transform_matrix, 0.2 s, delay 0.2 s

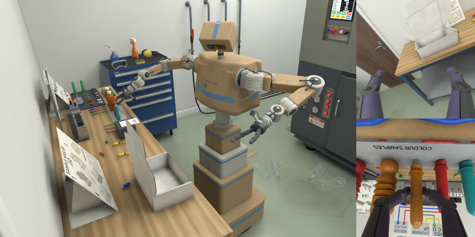R 530 -577 85, 82 -18 -54, 21 98 0, 17, tips 0 -16 146, 0 18 146. L 313 476 176, 96 -1 -29, -14 -89 -43, 126, tips 0 75 146, 0 -74 147. Base. Camera 1122 1237 865, -47 -76 -45, -83 56 -7
right matrix: -0.530 0.211 0.821 0.530 0.111 0.977 -0.180 -0.577 -0.841 -0.005 -0.542 0.085; gripper: 0.017; thumb: 0.000 -0.016 0.146; index: 0.000 0.018 0.146
left matrix: 0.257 -0.139 0.956 0.313 -0.454 -0.891 -0.007 0.476 0.853 -0.432 -0.292 0.176; gripper: 0.126; thumb: 0.000 0.075 0.146; index: 0.000 -0.074 0.147
base: 0.000 0.000 0.000

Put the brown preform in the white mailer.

right matrix: -0.598 0.131 0.791 0.504 0.048 0.991 -0.128 -0.564 -0.800 -0.039 -0.599 0.099; gripper: 0.002; thumb: 0.000 -0.011 0.144; index: 0.000 0.011 0.143
left matrix: 0.256 -0.138 0.957 0.312 -0.454 -0.891 -0.007 0.476 0.854 -0.432 -0.291 0.176
